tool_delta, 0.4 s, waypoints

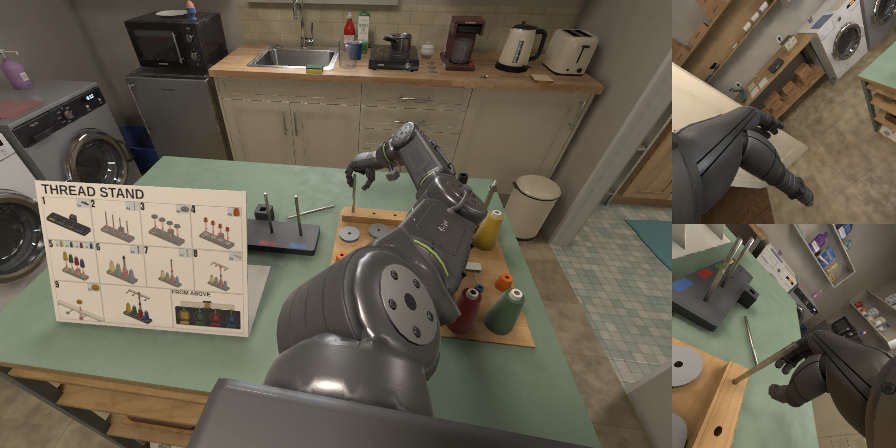R 62 508 723, -11 98 17, -90 -17 41, 22, tips 12 22 104, 20 56 106, 6 56 106, -8 34 55, -18 33 50. L -417 147 -173, 0 100 0, 99 0 -17, 81, tips 13 10 103, 18 -89 104, 3 -90 105, -11 -90 102, -24 -88 86. Base. Head -80 42. Camera 616, 0 67 74, 100 0 0

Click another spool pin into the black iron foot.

R524498506500500500501t500500501i500499501l500500500 L500500500 B500500500
